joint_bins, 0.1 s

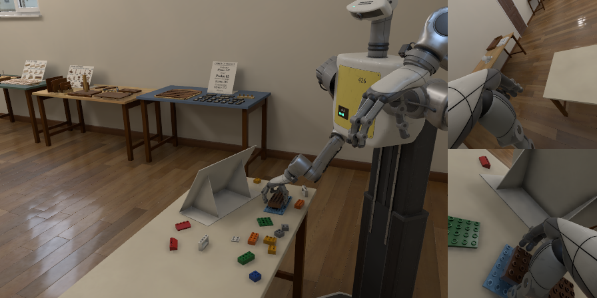R joints -41 32 -26 108 -35 -50 93, 208 -402 48, 0 -1 -100, 75 -67 0, 76, tips 11 5 134, 26 97 136, 7 97 135, -11 43 71. L joints -3 83 48 139 93 -99 44, 402 451 666, 0 0 -100, -100 0 0, 104, tips 9 10 133, 25 -112 135, 6 -113 135, -11 -113 131. Torso joints 904. Base. Camera 940 1059 917, -29 -89 -34, -95 32 -2

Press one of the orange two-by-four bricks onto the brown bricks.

125 128 128 137 129 123 125 186 128 128 128 128 128 128 128 128 128 128 128 128 128 128 128 128 128 128 128 255 128 128 128 128 128 128 128 128 128 128 128 128 128 128 128 128
